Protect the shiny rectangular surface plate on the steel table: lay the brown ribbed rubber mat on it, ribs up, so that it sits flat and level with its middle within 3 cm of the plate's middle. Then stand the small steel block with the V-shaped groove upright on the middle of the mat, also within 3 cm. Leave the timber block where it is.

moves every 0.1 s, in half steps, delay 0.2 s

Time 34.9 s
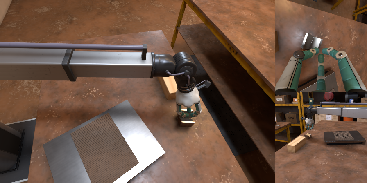C556 R559640317535591478486482403017t500483647i514508646m486508646e513584328

Rt500489500i510506500m490506500
Rt500489500i510506500m490506500
Rt500489500i510506500m489506500
Rt500489500i510506500m489506500
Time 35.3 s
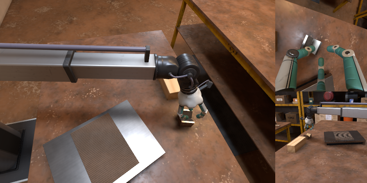C556 R561640317535591480490482402044t500469647i526515646m474515646e514584327

Rt500489500i511506500m489506500
Rt500489500i511506500m490506500
Rt500489500i511506500m490506500
Rt500489500i510506500m490506500
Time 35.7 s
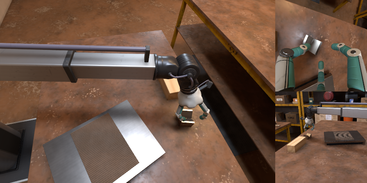C556 R561640317535591480490482402073t500455647i538522647m462522646e514584327

Rt500489500i510506500m490506500
Rt500489500i510506500m490506500
Rt500488500i510506500m490506500
Rt500487500i510506500m490506500
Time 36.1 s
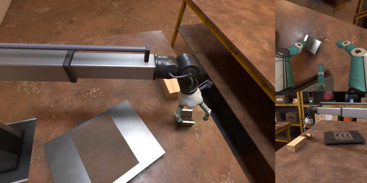C556 R561640317535591480490482402101t500441647i551529647m450529647e514584327

Rt500489500i510506500m490506500
Rt500493500i510506500m490506500
Rt500491500i509505500m490506500
Rt500495500
